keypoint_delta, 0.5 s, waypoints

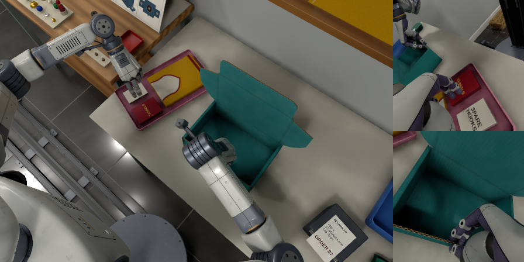R 5 889 278, -20 97 -15, 76 25 59, 0, tips 15 37 124, 24 47 124, 6 52 124, -10 43 56, -22 42 51. L -285 886 558, 0 100 0, -55 0 83, 68, tips 15 -5 124, 24 -88 126, 6 -88 125, -10 -40 66, -21 -39 59. Base. Camera 1760, -5 92 39, 100 6 0

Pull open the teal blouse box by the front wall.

R500500500474492480526509520t501481500i500524500m500519501r500497503l501497503 L500500500498500504503500496t500500500i500500500m500500500r500500500l501500500 B500500500
